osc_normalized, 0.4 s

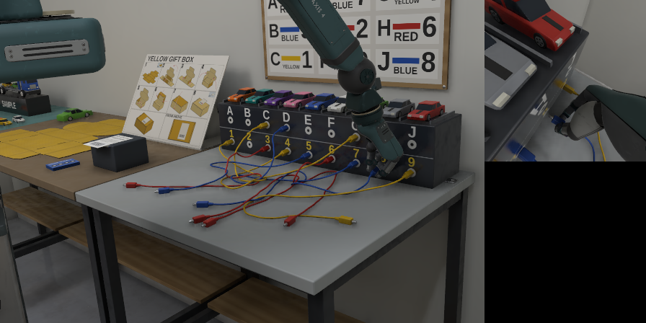R 715 -20 36, 10 57 -82, 33 -79 -51, 0, tips 14 37 125, 16 59 127, 6 45 65. Base. Camera -28 -909 407, 41 87 -28, 89 -44 -7

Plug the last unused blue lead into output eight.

[0.029, 0.012, -0.008, 0.016, -0.026, -0.086, 1.00, 0.000, 0.000, 0.000, 0.000, 0.000, 0.000, 0.000, 0.000, -0.007, 0.000, 0.000, 0.000]
